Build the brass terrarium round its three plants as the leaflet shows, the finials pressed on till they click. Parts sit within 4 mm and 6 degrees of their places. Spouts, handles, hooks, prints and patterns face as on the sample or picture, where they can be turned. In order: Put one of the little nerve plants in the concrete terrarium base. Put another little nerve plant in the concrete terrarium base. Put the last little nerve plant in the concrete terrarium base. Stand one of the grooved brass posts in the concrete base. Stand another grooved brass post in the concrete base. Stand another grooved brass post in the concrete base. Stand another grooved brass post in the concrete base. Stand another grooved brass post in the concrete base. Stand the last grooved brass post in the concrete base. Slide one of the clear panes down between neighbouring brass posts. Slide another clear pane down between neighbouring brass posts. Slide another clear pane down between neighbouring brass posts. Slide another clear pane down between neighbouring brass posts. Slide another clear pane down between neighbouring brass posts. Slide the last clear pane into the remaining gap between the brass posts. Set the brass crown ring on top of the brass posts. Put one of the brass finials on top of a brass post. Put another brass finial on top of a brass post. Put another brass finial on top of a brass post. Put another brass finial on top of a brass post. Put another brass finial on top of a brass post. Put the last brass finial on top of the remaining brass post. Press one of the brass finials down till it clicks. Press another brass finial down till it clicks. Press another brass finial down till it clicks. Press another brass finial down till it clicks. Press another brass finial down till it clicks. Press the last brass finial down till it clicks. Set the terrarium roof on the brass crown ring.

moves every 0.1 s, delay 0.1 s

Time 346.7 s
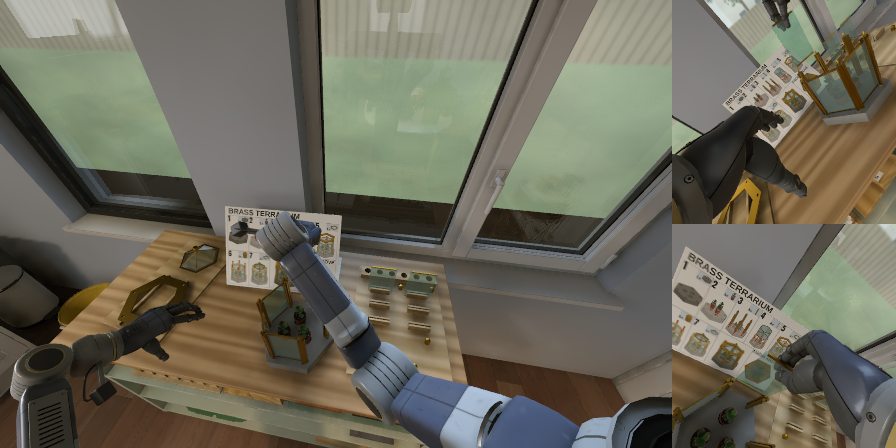C541 R474624358496599513518488598000t515542624i523553625m507553625r490543556l478541551e520619280 L401658319519594528446534423096t515512623i521394624m504394625r487393622l472396602e419634226

R501505499
R502505499
R502505498
R502504498
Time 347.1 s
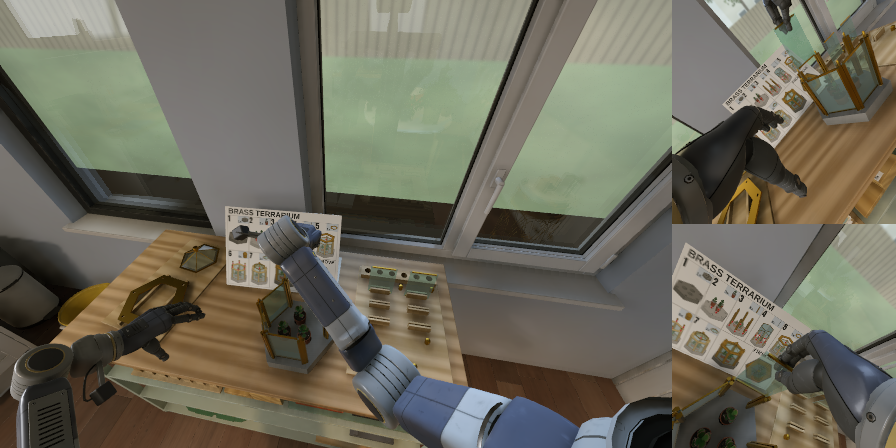C541 R474626358496599513518488598000t515542624i523553625m507553625r490543556l478541551e520620279 L401658319519594528446534423096t515512623i521394624m504394625r487393622l472396602e419634226

R502502498
R502502499
R502503499t506543472m497476484
R502504499
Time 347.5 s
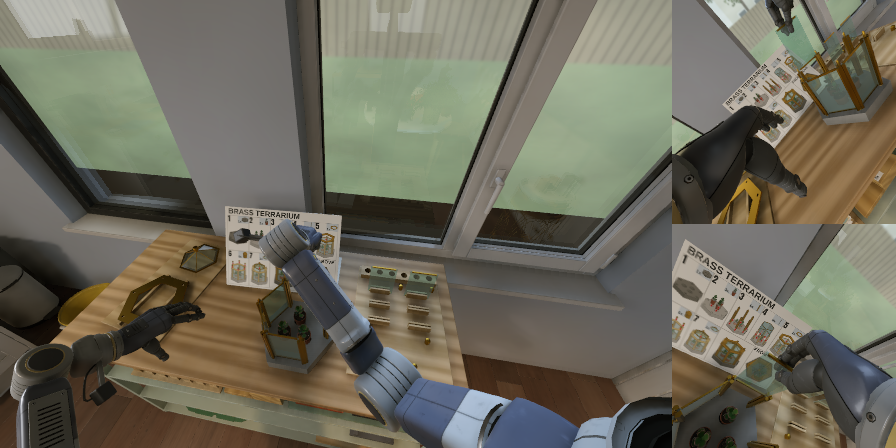C541 R475628358496599513518488598000t515542624i523553625m507553625r490543556l478541551e521621278 L401658319519594528446534423096t515512623i521394624m504394625r487393622l472396602e419634226

R501504499
hold
hold
hold
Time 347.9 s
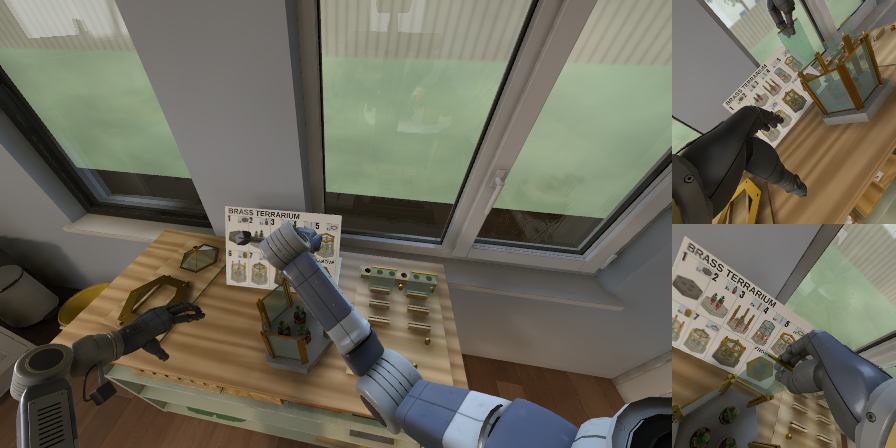C541 R475629358496599513518488598000t515542624i523553625m506553625r490543556l478541551e522621278 L401658319519594528446534423096t515512623i521394624m504394625r487393622l472396602e419634226

hold
hold
R502500499
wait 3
R499504499500500499500
R497509499500500498500
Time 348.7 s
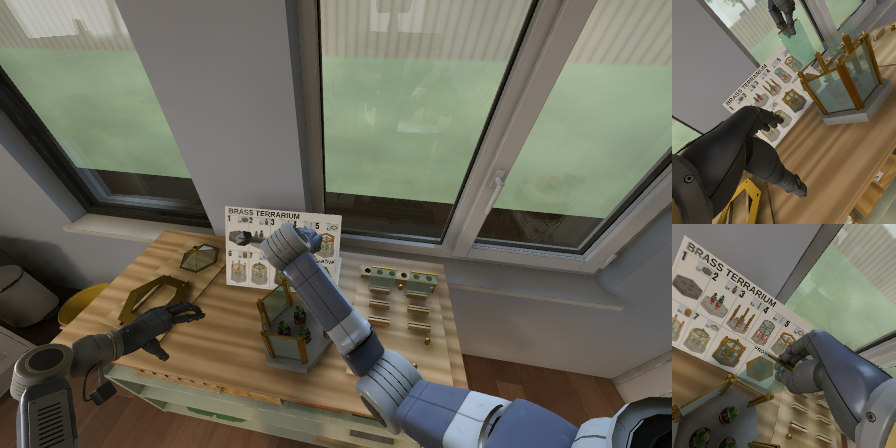C541 R475630358496599513518488598000t515542624i523553625m506553625r490543556l478541551e522622278 L401658319519594528446534423096t515512623i521394624m504394625r487393622l472396602e419634226

R496513499500499497500
R497515499500499496500
R498517499500500496500
R498519499500500497500
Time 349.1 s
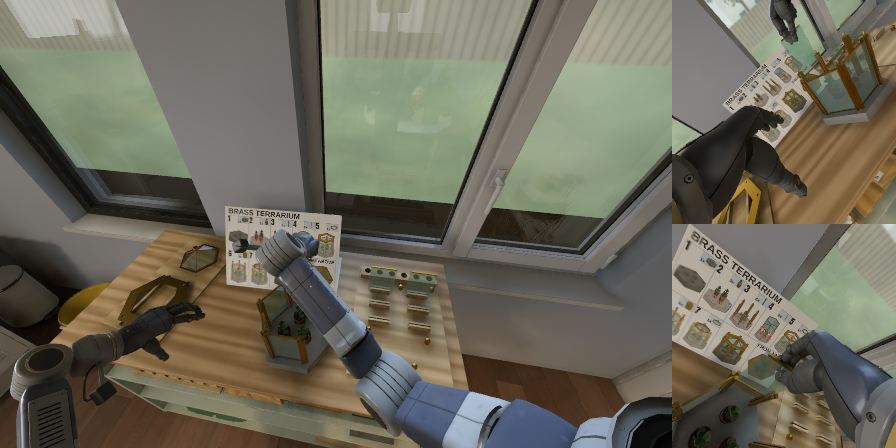C541 R473636358501599512516488598000t515542624i523553625m506553625r490543556l478541551e521622277 L401658319519594528446534423096t515512623i521394624m504394625r487393622l472396602e419634226

R499525499
R501529499
R501531499
R501530499
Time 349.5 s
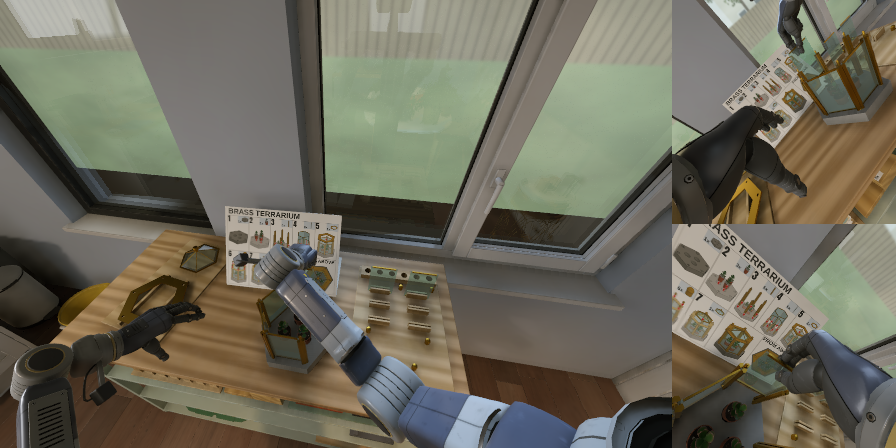C541 R472648358503599512516488598000t515542624i523553625m506553625r490543556l478541551e523624275 L401658319519594528446534423096t515512623i521394624m504394625r487393622l472396602e419634226

R501525499
R501518499
R501509499
hold
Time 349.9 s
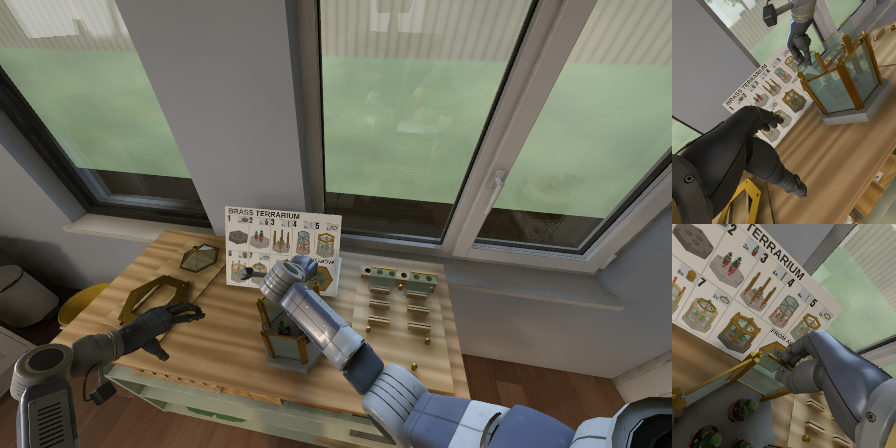C541 R472658358503599512516488598000t515542624i523553625m506553625r490543556l478541551e524626273 L401658319519594528446534423096t515512623i521394624m504394625r487393622l472396602e419634226

hold
R502500499
R502501499
R502502499
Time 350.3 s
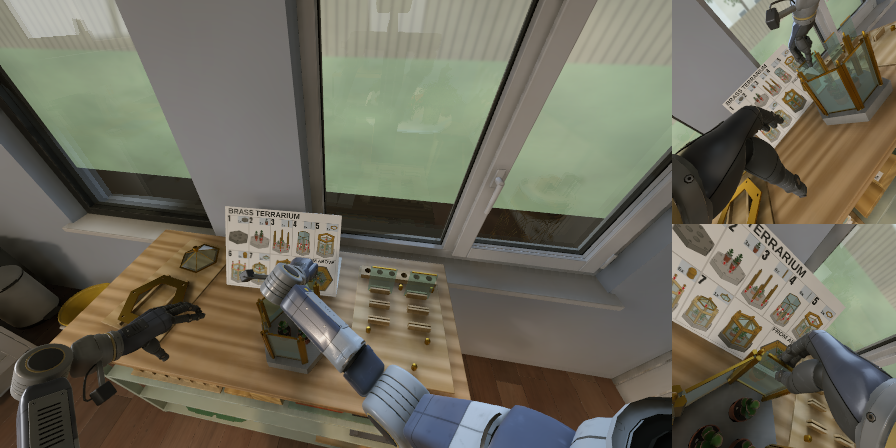C541 R472659358503599512516487598000t515542624i523553625m506553625r490543556l478541551e524626273 L401658319519594528446534423096t515512623i521394624m504394625r487393622l472396602e419634226

R501503499
R501504499
R501504499
R501504499
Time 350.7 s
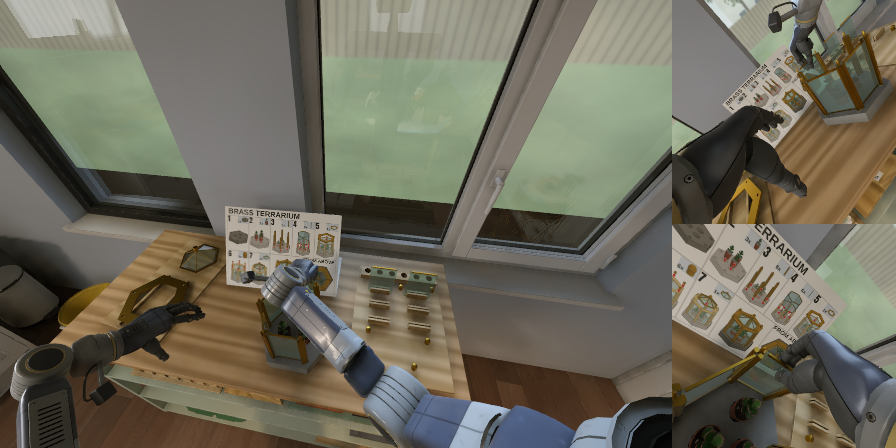C541 R472661358503599512516488598000t515542624i523553625m506553625r490543556l478541551e525626273 L401658319519594528446534423096t515512623i521394624m504394625r487393622l472396602e419634226

R501504500501500500500
R502504500
R502503499
R502503499
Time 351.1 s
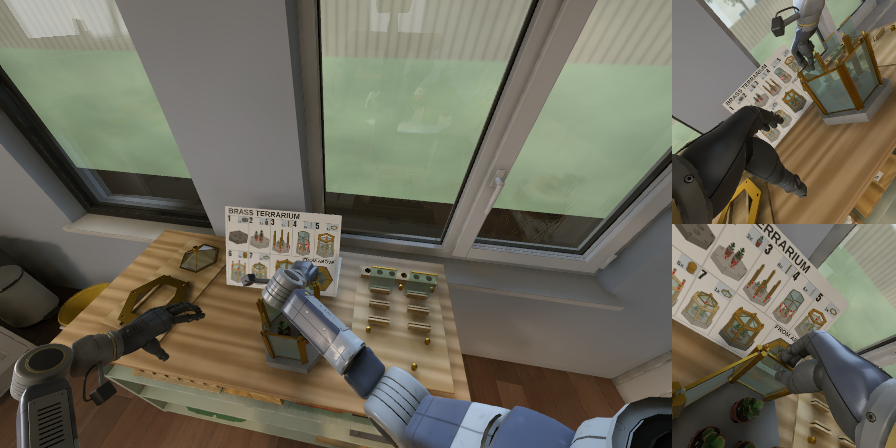C541 R472662358503599513516487598000t515542624i523553625m506553625r490543556l478541551e525626272 L401658319519594528446534423096t515512623i521394624m504394625r487393622l472396602e419634226

hold
R501499499500500500500t506542473i494476486m497476483
R502499499
hold
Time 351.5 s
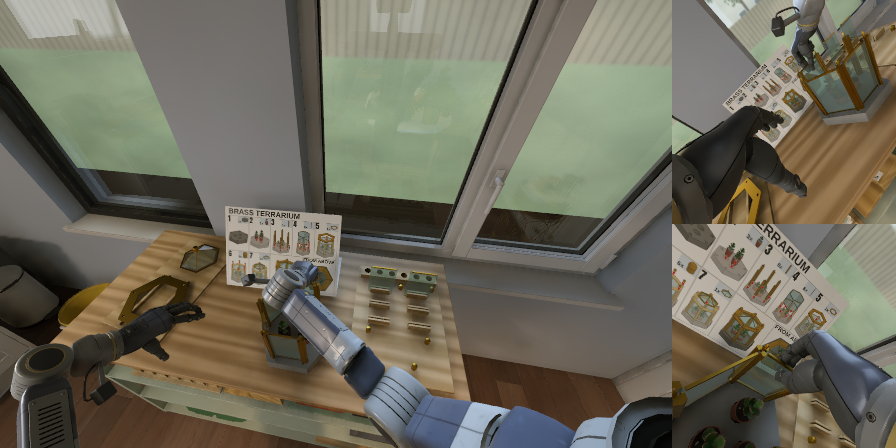C541 R472662358503599513516486598000t515542624i524553625m507553625r490543556l478541551e525626272 L401658319519594528446534423096t515512623i521394624m504394625r487393622l472396602e419634226

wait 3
Rt504534482i495482491m498481489
R501499499t501512496i498494498m499493497
R501498499t500499500i500501500m500501500
R501498499t500498500i500502500m501502500
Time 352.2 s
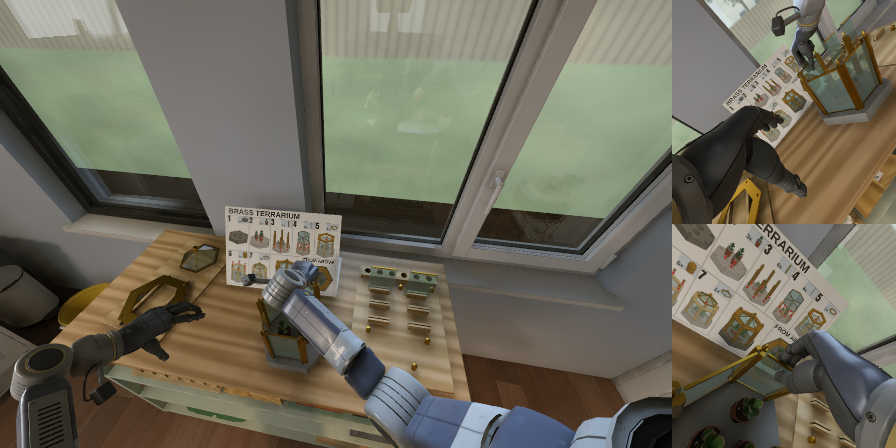C541 R472662358503599513516486598000t515541625i524554625m506553626r490543556l478541551e525626272 L401658319519594528446534423096t515512623i521394624m504394625r487393622l472396602e419634226

R501497499t500498499i500503499m500503499
R501495499t500497499i500504499m500504499
R501491499t500488499i500512500m500511500r500500503l500500503
R501487499t500489500i500510501r500499503l500499503
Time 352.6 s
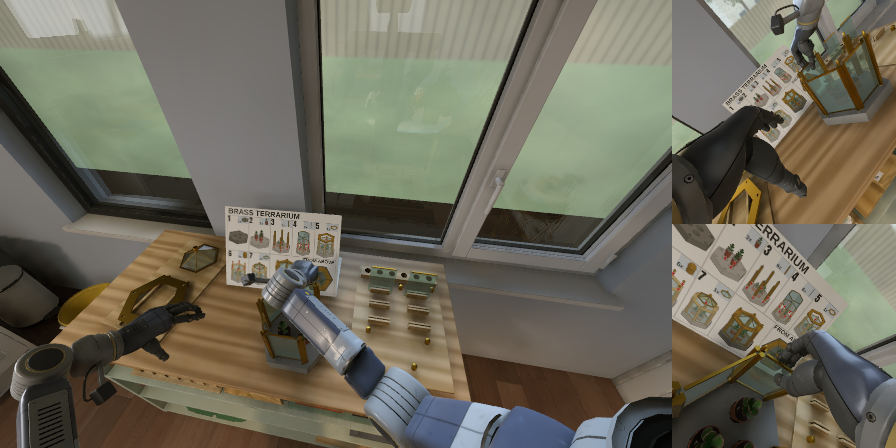C541 R472661358503599513516486598004t515538624i524557624m507557625r490543556l478541551e525626272 L401658319519594528446534423096t515512623i521394624m504394625r487393622l472396602e419634226

R501481499r500498507l501498506
R503475500r500499503
R510471502r500500502l500500503
R519471504499500500500r500500502l500500502
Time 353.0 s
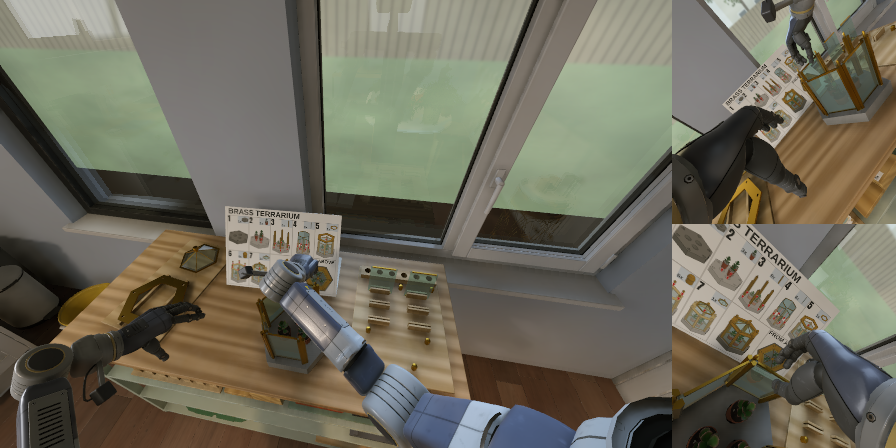C541 R473652358503599513516486598024t515527624i524566625m507566626r490541562l479539557e524625274 L401658319519594528446534423096t515512623i521394624m504394625r487393622l472396602e419634226

R532480508
R543490512r500500502
R551498514r500500502l501500501
R553501514
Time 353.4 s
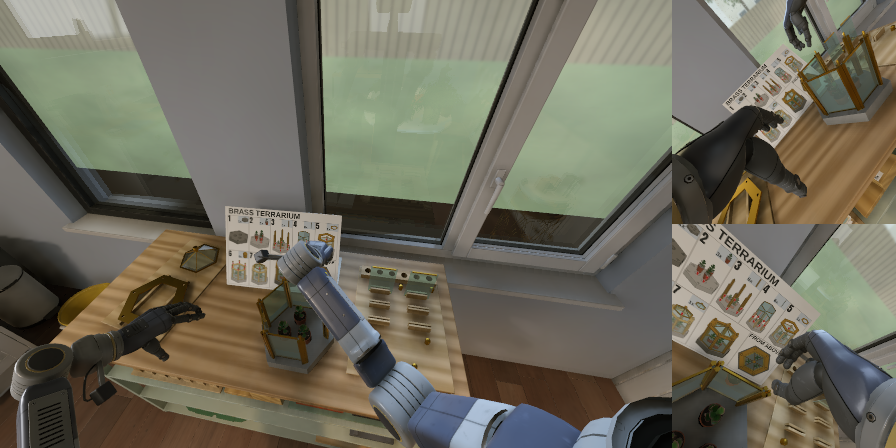C541 R488644363503599512516487598025t515527624i524566625m507566626r490541564l478539559e531627274 L401658319519594528446534423096t515512623i521394624m504394625r487393622l472396602e419634226

R553505514
R552506515500501501500r500499501
R552508515
R552509514499500500500
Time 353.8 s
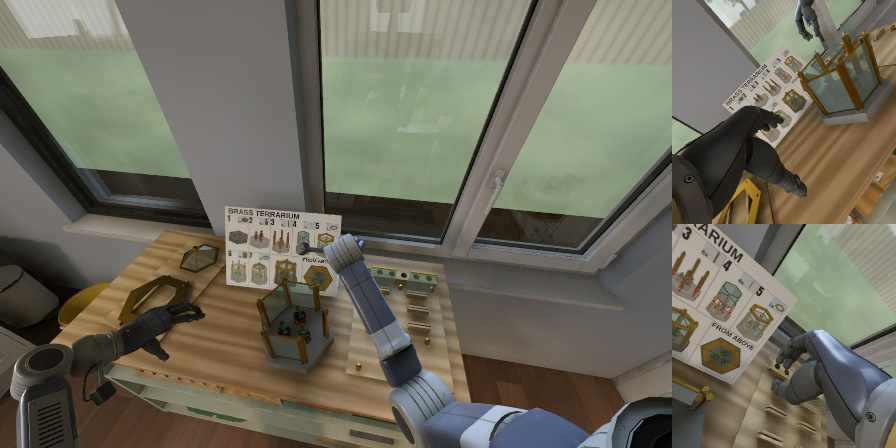C541 R510647370502599512517488598025t515527624i524566625m507566626r490540566l479539559e538630272 L401658319519594528446534423096t515512623i521394624m504394625r487393622l472396602e419634226

R551511513
R547513512
R539515510
R531515508
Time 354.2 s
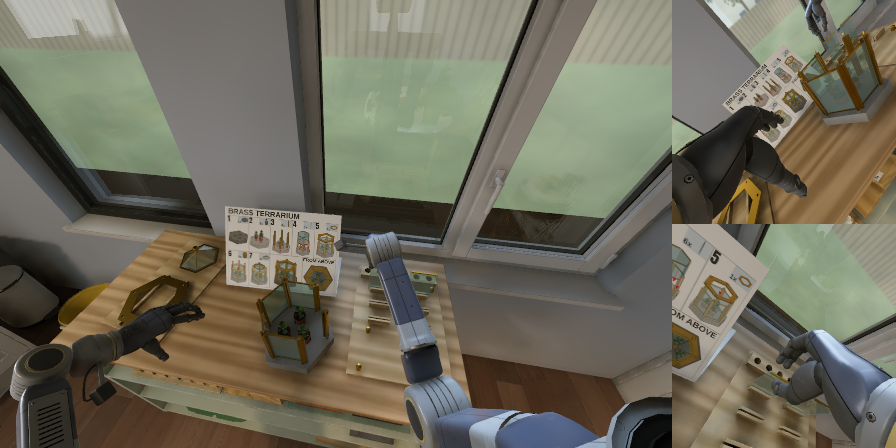C541 R531652375502599511516489598025t515527624i524566625m507566626r490540566l479539559e543631272 L401658319519594528446534423096t515512623i521394624m504394625r487393622l472396602e419634226

R521515505
R512513502
R505509500
R502504499
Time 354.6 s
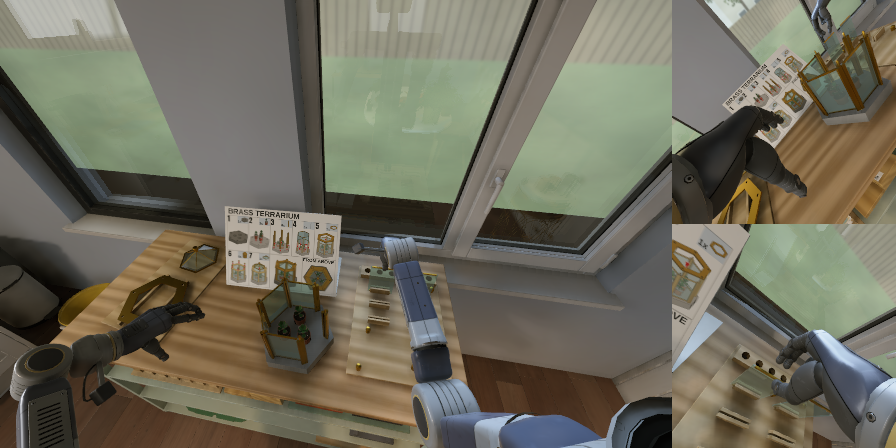C541 R539658378502599511516489598025t515527624i524567625m507566626r490540566l479539559e545631271 L401658319519594528446534423096t515512623i521394624m504394625r487393622l472396602e419634226

hold
R501500499
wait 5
R500499499
hold
R500500499
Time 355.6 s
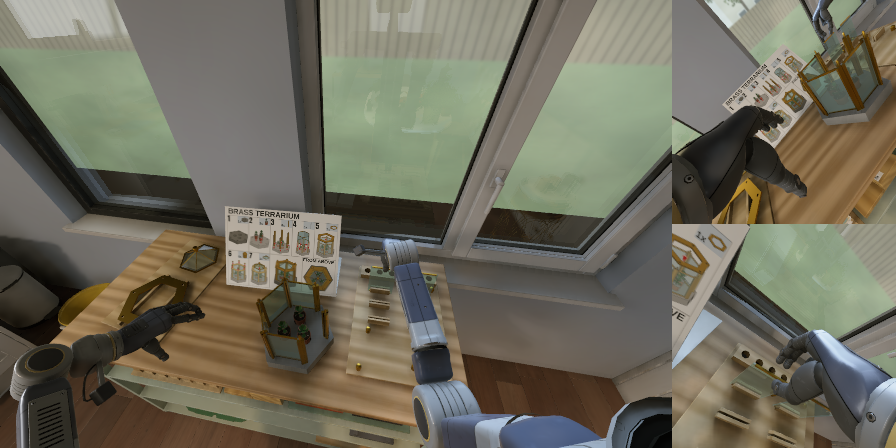C541 R539659378502599511516489598025t515527624i524566625m507566626r490540566l479539559e545631271 L401658319519594528446534423096t515512623i521394624m504394625r487393622l472396602e419634226

R500500499
hold
Rt500503501i500496500m499495500
R501504499i500495500m499494500
R501509499t500504500i500494500m500494500
R501516499t500506500i500494500m500494500
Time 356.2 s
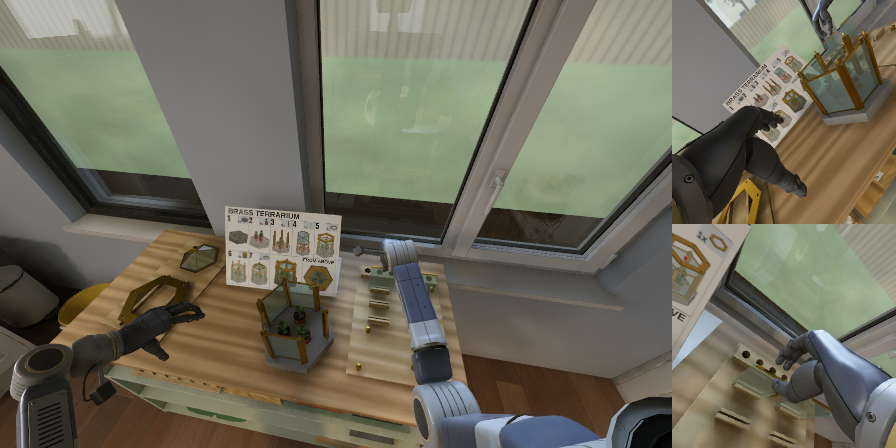C541 R539661378502599511516489598018t515529625i524563626m506562626r490540566l479539559e545632271 L401658319519594528446534423096t515512623i521394624m504394625r487393622l472396602e419634226

R501520499501500501500t500506500i500494500m500494500
R501518499t500505500i499494500m500494500
R501511499t500505500i499494500m500494500
R501505499t500506500i500494500m500495500
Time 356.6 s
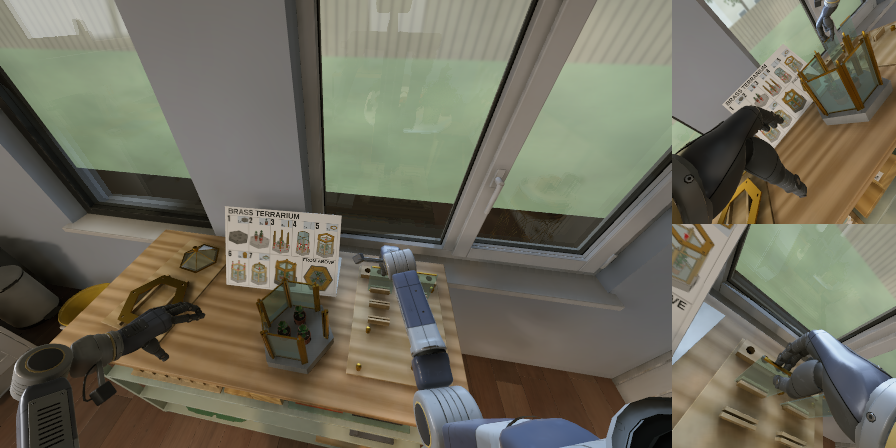C541 R539668378501599512516488598005t515535625i524555626m506554626r490540566l479539559e545632269 L401658319519594528446534423096t515512623i521394624m504394625r487393622l472396602e419634226

Rt500505500
Rt501510497i499495498m500495497
Rt503527487i496487493m499486491r500501498l500500498
Rt506542474i494479488m498479486r500500497
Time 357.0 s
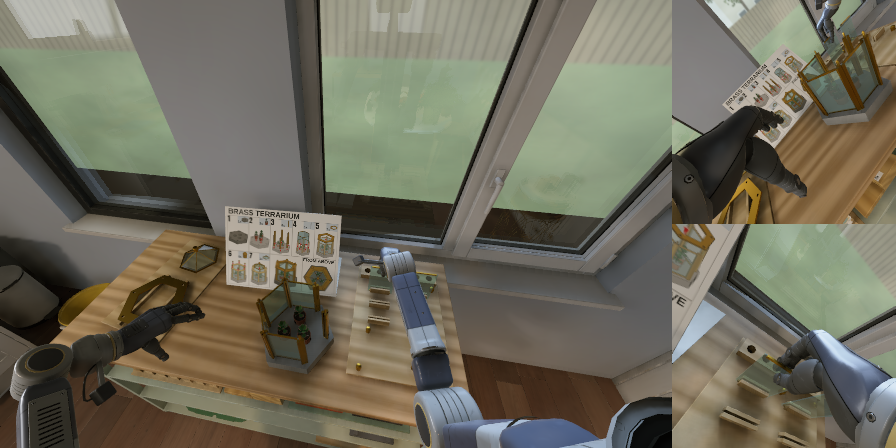C541 R539669378501599512516488598000t515538625i524552626m506552626r490540566l479539559e545632269 L401658319519594528446534423096t515512623i521394624m504394625r487393622l472396602e419634226

Rt507544470i494477487m499477484r500500497l500500497
Rt508544471i494477487r500500497
Rr500500497l501501498
Rt507543472m498477484r500500497l501501498
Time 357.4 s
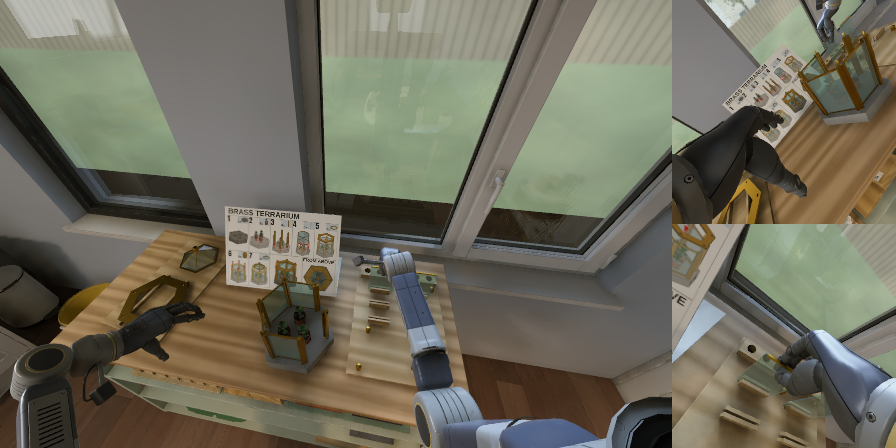C541 R539669378501599512516488598000t515540624i523552625m506551625r490540562l479540556e545632269 L401658319519594528446534423096t515512623i521394624m504394625r487393622l472396602e419634226

Rr500500497l501501498
hold
R500498499r500501497l500500498
R500496499
R501492499l500500498
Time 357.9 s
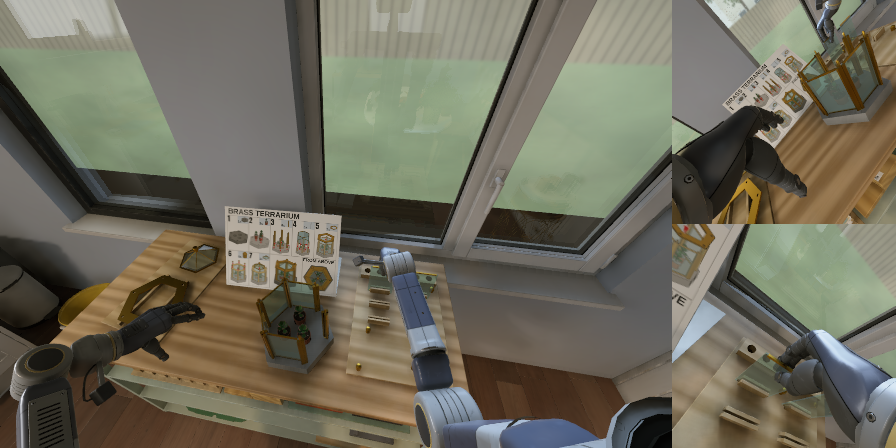C541 R539669378501599512516488598000t515540624i524551625m506551625r490541558l479541553e545632269 L401658319519594528446534423096t515512623i521394624m504394625r487393622l472396602e419634226

R501487499
R501480499r499501499l500501499
R499473498
R494467493500497500500
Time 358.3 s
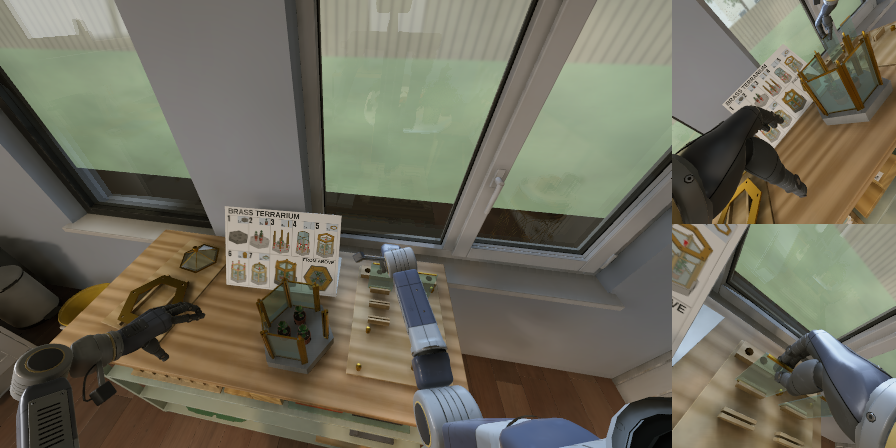C541 R539662378501599512517488598000t515540624i524551625m506551625r490541557l478541551e545632270 L401658319519594528446534423096t515512623i521394624m504394625r487393622l472396602e419634226

R488463487500493500500r500502499
R482463481499489501500
R477464476499486501500
R474466473500485501500
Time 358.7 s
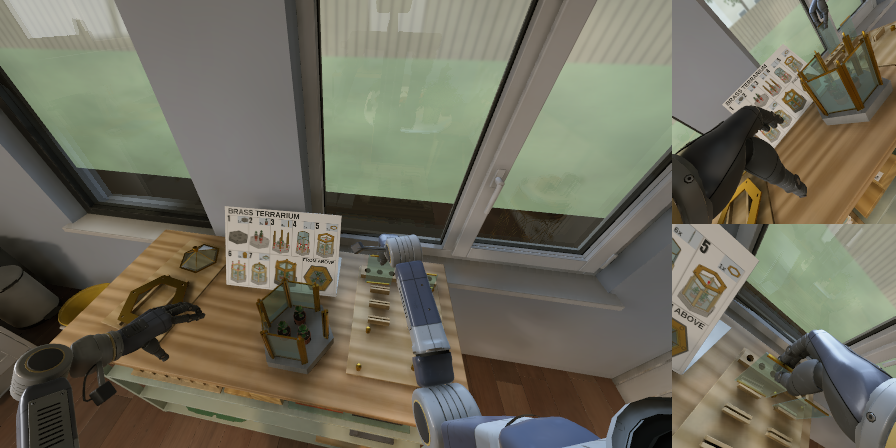C541 R533647372499599512505488599000t515540624i524551625m506551625r490543556l478542551e545632270 L401658319519594528446534423096t515512623i521394624m504394625r487393622l472396602e419634226

R472468471500484501500
R471469469499482502500
R470470469499482502500
R469471469499482501500
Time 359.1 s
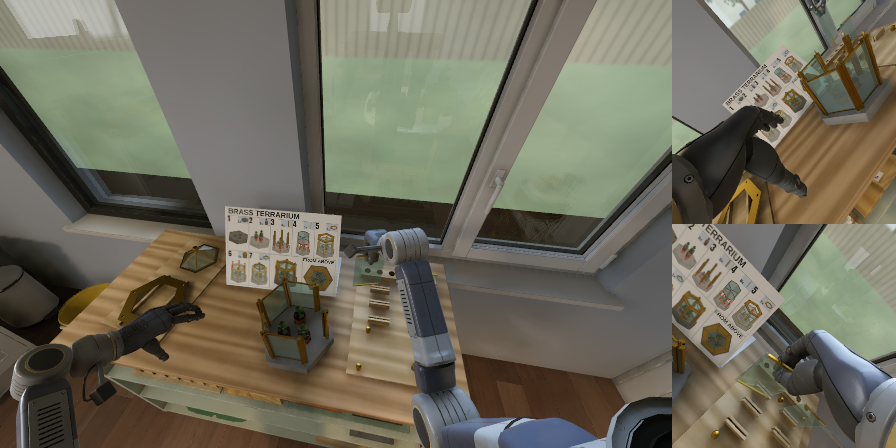C541 R520633359495599511480488597000t515540624i524551625m506551625r490543556l478542551e544632269 L401658319519594528446534423096t515512623i521394624m504394625r487393622l472396602e419634226

R469473468499481501500
R469474468499481502500
R469475469499482502500
R469478469499482501500
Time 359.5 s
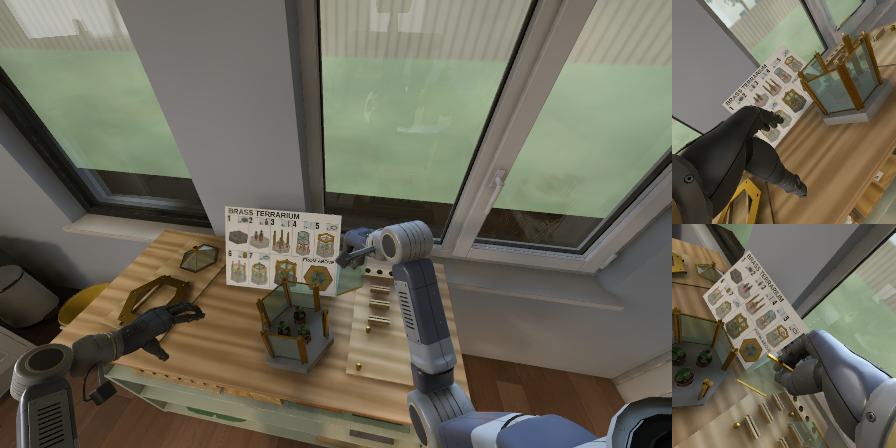C541 R506621346491599508454488588000t515540624i524551625m506551625r490543556l478542551e542631272 L401658319519594528446534423096t515512623i521394624m504394625r487393622l472396602e419634226

R469481469499482501500
R471486470499483501500
R474492472499484501500
R479503477499487501500
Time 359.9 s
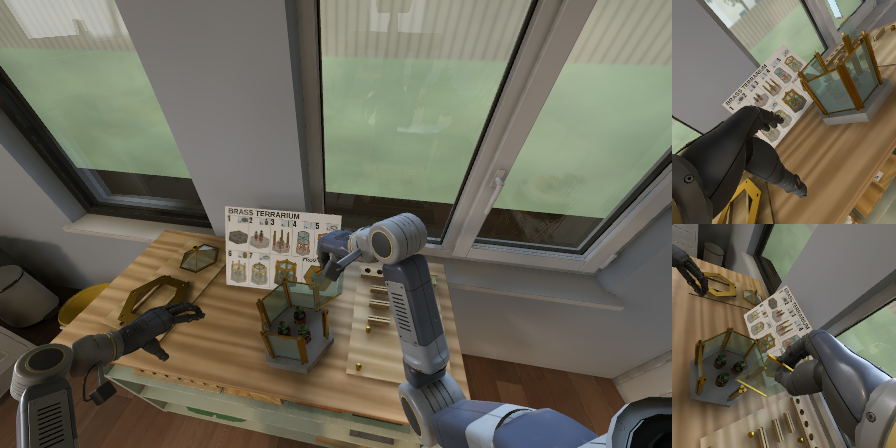C541 R492614333488599505433488573000t515540624i524551625m506551625r490543556l478542551e539629274 L401658319519594528446534423096t515512623i521394624m504394625r487393622l472396602e419634226

R484512483499490501500
R492516490499495501500
R498514496500498501500
R500510498
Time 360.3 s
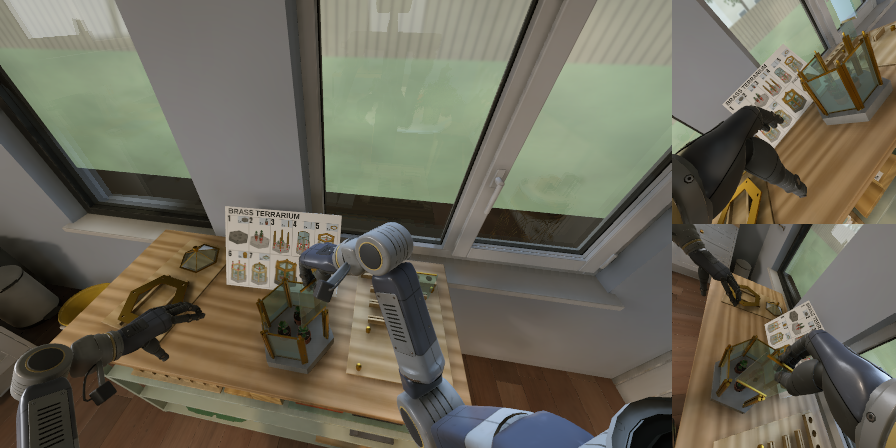C541 R486619327487599502425489565000t515540624i524551625m506551625r490543556l478542551e540631270 L401658319519594528446534423096t515512623i521394624m504394625r487393622l472396602e419634226

R501505499
hold
hold
hold
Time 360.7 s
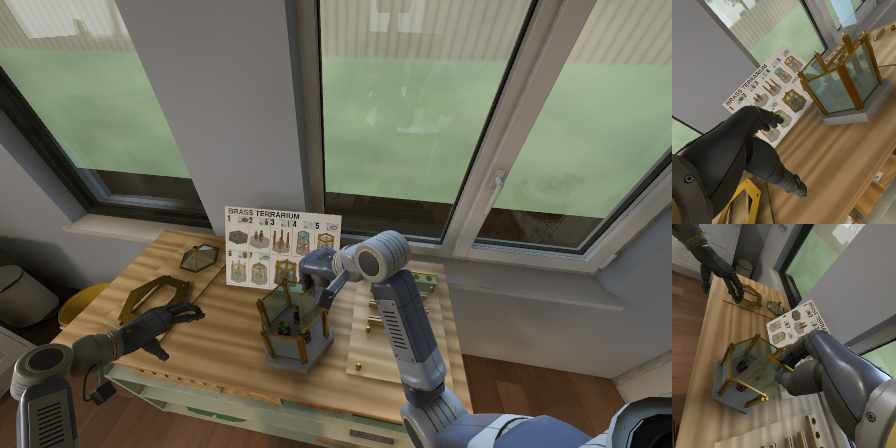C541 R486621327486599502424488564000t515540624i524551625m506551625r490543556l478542551e540632268 L401658319519594528446534423096t515512623i521394624m504394625r487393622l472396602e419634226

hold
hold
R502499499
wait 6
R500501499
R499502498500499501500
R499503498501498501500
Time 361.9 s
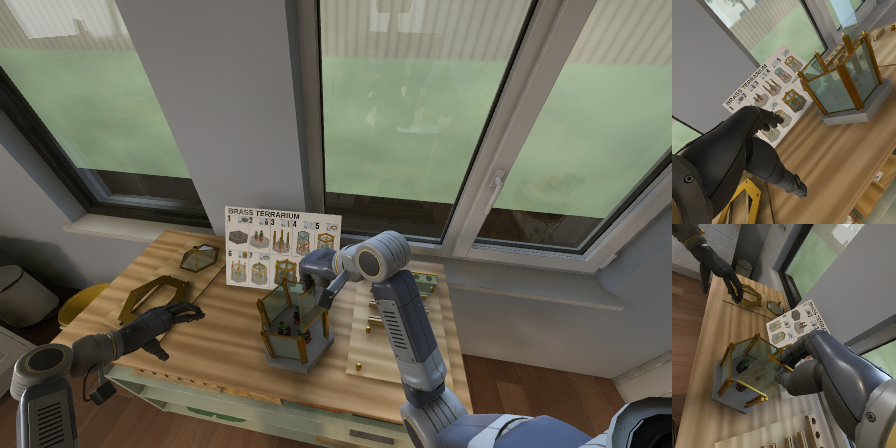C541 R485622327486599502424488564000t515540624i524551625m506551625r490543556l478542551e541632268 L401658319519594528446534423096t515512623i521394624m504394625r487393622l472396602e419634226

R499502498
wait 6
R501500499
hold
hold
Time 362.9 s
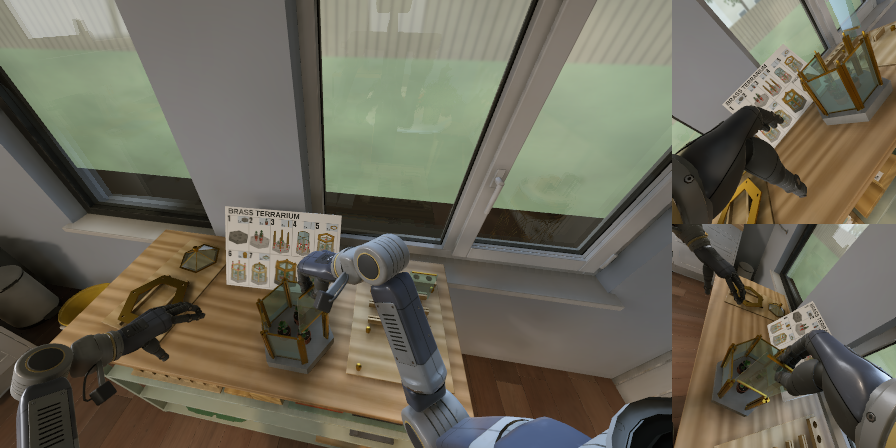C541 R485623326486599503423487563000t515540624i524551625m506551625r490543556l478542551e541633267 L401658319519594528446534423096t515512623i521394624m504394625r487393622l472396602e419634226

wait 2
R501500500
R501501500
R501502500
R501504499
R502505499
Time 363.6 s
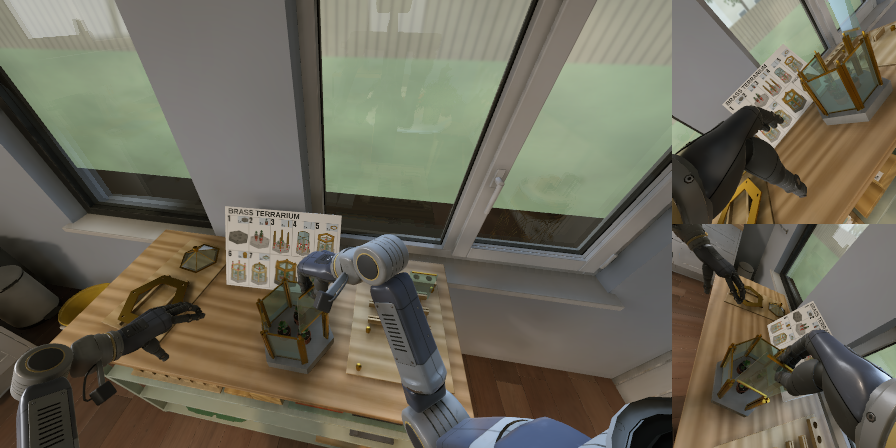C541 R485624327486599503423487563000t515540624i524551625m506551625r490543556l478542551e541633266 L401658319519594528446534423096t515512623i521394624m504394625r487393622l472396602e419634226

R502505499
R501504499
R501504499
R501504499
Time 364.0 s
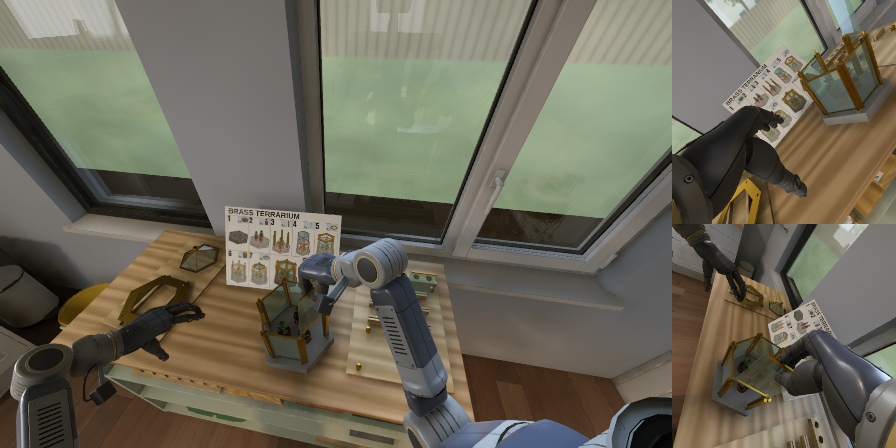C541 R485626327486599503423487563000t515540624i524551625m506551625r490543556l478542551e542634265 L401658319519594528446534423096t515512623i521394624m504394625r487393622l472396602e419634226

R502503499
R502502499
R502502500
R502503500
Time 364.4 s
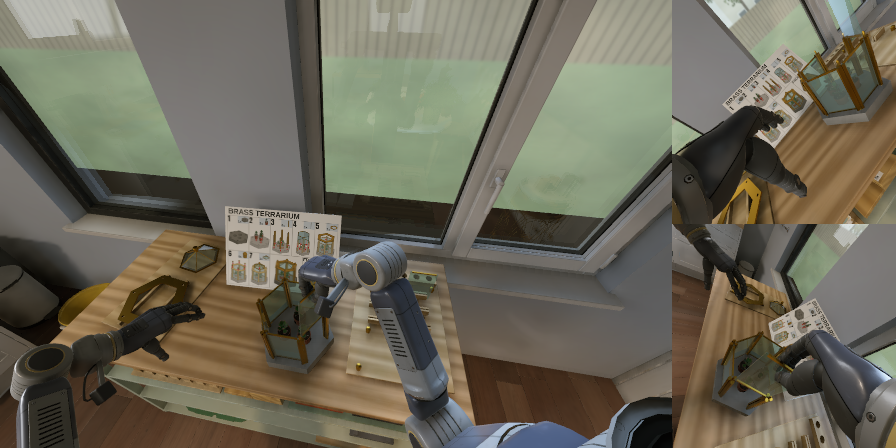C541 R485628327486599503423487563000t515540624i524551625m506551625r490543556l478542551e542634264 L401658319519594528446534423096t515512623i521394624m504394625r487393622l472396602e419634226

R502504499
R501504499
R501502499
hold
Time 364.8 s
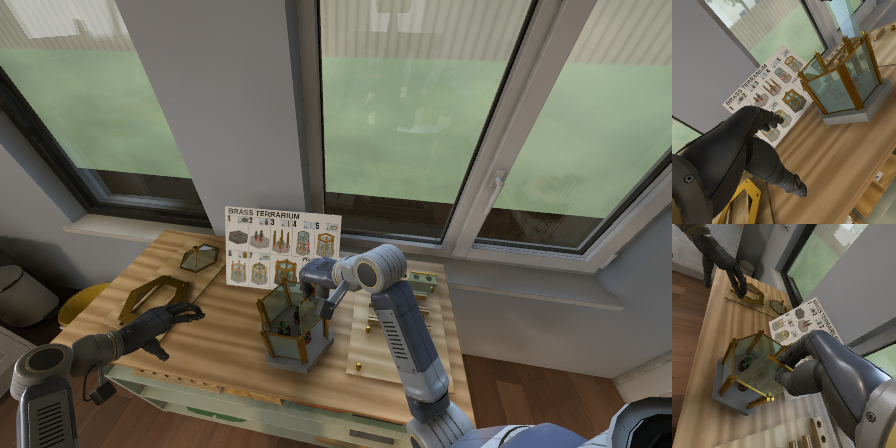C541 R485629327486599503423487563000t515540624i524551625m506551625r490543556l478542551e543634263 L401658319519594528446534423096t515512623i521394624m504394625r487393622l472396602e419634226

hold
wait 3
R500504497501500499500
R499510496503500498500
R499513495503500498500
